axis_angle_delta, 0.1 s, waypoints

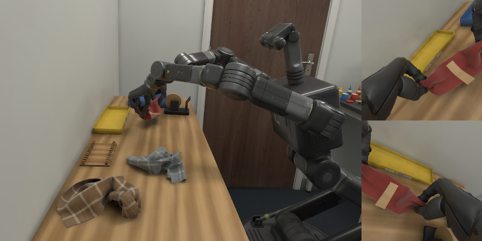R 647 -247 877, 9 12 -99, 96 -27 5, 0, tips 16 32 125, 25 47 125, 7 48 126, -10 43 56, -22 42 51. L 712 -78 877, -2 -15 -99, -89 44 -5, 0, tips 15 -33 124, 26 -47 125, 7 -44 124, -11 -43 56, -22 -42 51. Base. Camera 658 1076 1231, -9 -94 -32, -100 8 6

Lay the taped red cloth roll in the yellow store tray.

right position: -0.2 0.2 0.3; rotation: -0.95 0.27 0.13 0.6; gripper: 0.0; thumb: 0.2 3.1 -1.2; index: -0.6 -1.3 -0.7; middle: -0.3 -1.3 -0.8; ring: 0.0 -0.1 0.1; little: 0.0 0.0 0.0
left position: -0.1 0.2 0.3; rotation: 0.74 -0.67 -0.03 0.3; thumb: 0.3 -2.8 -1.1; index: -0.7 1.1 -0.6; middle: -0.2 0.9 -0.6; ring: 0.0 0.0 0.0; little: 0.1 0.1 0.1
base: 2.0 -3.7 0.0
